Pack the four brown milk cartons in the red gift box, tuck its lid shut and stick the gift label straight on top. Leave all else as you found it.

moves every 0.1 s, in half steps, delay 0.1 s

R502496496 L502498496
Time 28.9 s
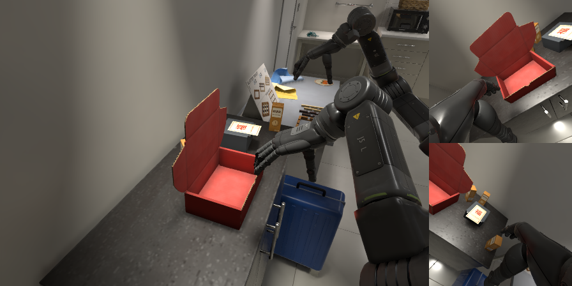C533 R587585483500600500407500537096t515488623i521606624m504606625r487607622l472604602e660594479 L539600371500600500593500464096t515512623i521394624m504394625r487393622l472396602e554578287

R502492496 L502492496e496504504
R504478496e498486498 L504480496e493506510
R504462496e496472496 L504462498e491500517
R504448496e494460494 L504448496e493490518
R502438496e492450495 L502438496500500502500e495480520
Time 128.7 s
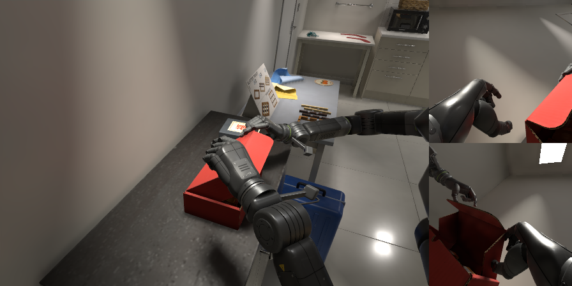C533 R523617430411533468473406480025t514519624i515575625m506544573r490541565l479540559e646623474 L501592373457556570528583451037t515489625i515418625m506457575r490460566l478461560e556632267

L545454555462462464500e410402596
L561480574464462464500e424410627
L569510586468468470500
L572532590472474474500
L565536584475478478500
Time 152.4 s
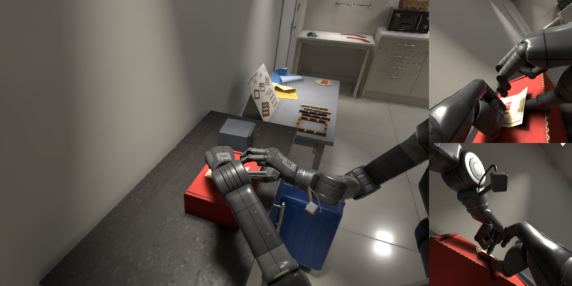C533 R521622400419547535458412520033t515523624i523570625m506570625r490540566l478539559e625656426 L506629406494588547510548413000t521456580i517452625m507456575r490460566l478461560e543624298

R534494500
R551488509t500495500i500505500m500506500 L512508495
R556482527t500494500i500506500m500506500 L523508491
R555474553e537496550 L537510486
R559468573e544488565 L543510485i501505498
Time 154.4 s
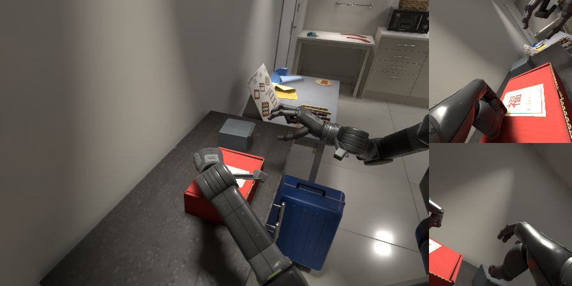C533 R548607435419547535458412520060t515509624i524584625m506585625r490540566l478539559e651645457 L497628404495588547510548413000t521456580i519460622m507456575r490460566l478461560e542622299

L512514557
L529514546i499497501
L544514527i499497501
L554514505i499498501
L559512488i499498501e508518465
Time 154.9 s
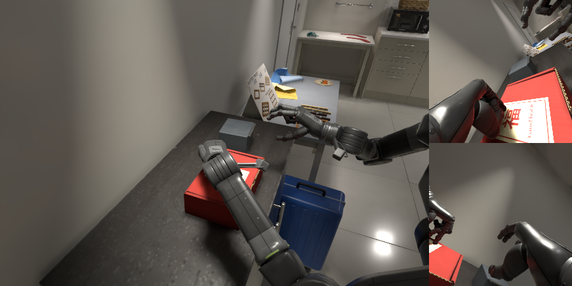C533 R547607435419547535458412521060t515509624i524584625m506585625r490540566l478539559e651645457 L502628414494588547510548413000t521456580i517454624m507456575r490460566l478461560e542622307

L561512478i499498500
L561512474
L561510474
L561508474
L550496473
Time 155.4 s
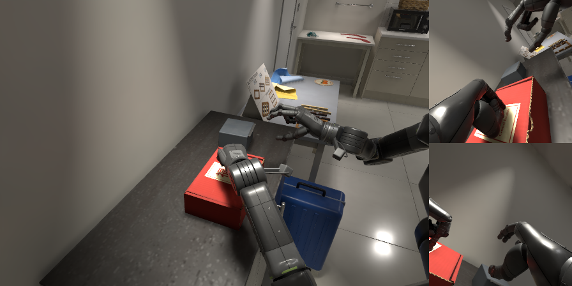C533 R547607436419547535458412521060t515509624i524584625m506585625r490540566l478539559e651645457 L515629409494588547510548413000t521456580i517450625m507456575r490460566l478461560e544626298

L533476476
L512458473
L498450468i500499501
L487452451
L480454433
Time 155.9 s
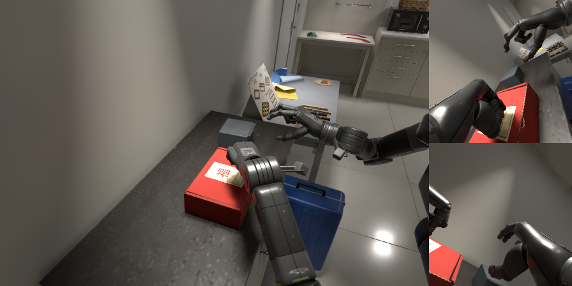C533 R547607436419547535458412521060t515509624i524584625m506585625r490540566l478539559e651645457 L520622403494588547511547412000t521456580i517453624m507456575r490460566l478461560e544625292

L473452412
L468448396
L465446392
L465446392
L470450406
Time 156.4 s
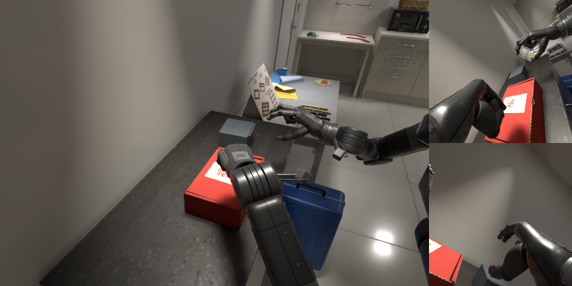C533 R547607435419547535458412521060t515509624i524584625m506585625r490540566l478539559e651645457 L512610380494588547510547412000t521456580i517452624m507456575r490460566l478461560e544619277

L477462427
L487476453
L495488478
hold
hold
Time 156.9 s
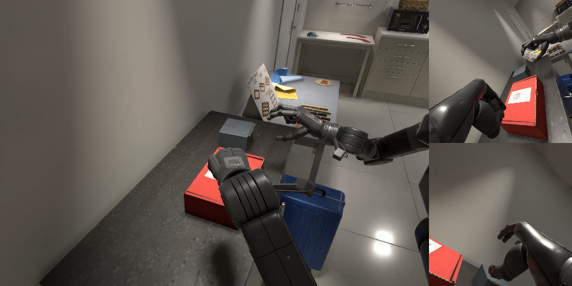C533 R547607435419547535458412520060t515509624i524584625m506585625r490540566l478539559e651645457 L508604366495588547510547412000t521456580i517452624m507456575r490460566l478461560e545614268

hold
hold
hold
L502500500
hold
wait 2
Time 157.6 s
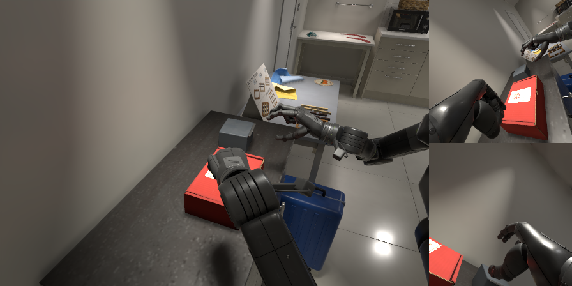C533 R547607435419547535458412521060t515509624i524584625m506585625r490540566l478539559e651645457 L508604367495588547510547412000t521456580i517452624m507456575r490460566l478461560e545614268

hold
hold
hold
hold
hold
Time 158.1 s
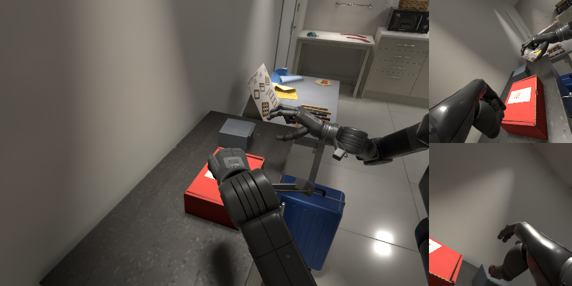C533 R547607435419547535458412521060t515509624i524584625m506585625r490540566l478539559e651645457 L508604367495588547510547412000t521456580i517452624m507456575r490460566l478461560e545614268

hold
hold
hold
hold
hold
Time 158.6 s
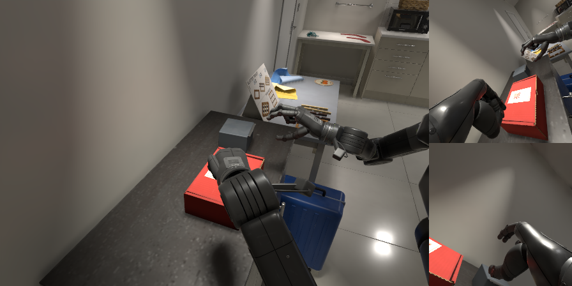C533 R547607435419547535458412521060t515509624i524584625m506585625r490540566l478539559e651645457 L508604367495588547510547412000t521456580i517452624m507456575r490460566l478461560e545614268

done
